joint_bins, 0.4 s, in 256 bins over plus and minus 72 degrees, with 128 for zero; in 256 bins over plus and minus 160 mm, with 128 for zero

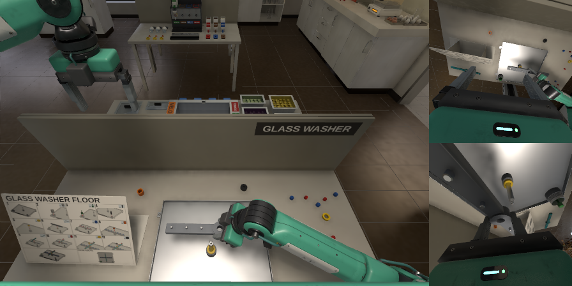R joints 14 31 -58 126 -149 74 -5, 357 -16 191, 16 47 -87, -95 32 0, 45. L joints 105 53 -84 113 106 -103 62, 505 249 583, 0 0 -100, 0 -100 0, 110. Torso joints 918. Base. Head 0 48. Camera 134 1 867, 67 0 -75, 0 -100 0

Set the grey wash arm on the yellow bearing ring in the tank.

124 122 122 124 119 126 129 82 128 128 128 128 128 128 128 255 128 128 128 128 128 128
